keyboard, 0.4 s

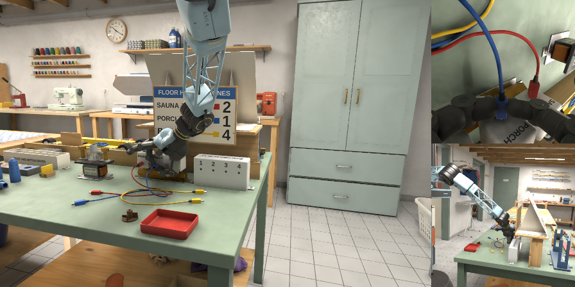R -215 271 918, -58 72 38, -71 -67 21, 7, tips 0 -18 157, 30 96 176, 0 13 159, -30 94 177. Camera 334, 0 20 98, 100 -1 0

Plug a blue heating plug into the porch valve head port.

> d2 w7 x7 thumb 0 7 -5 middle 0 -10 -9
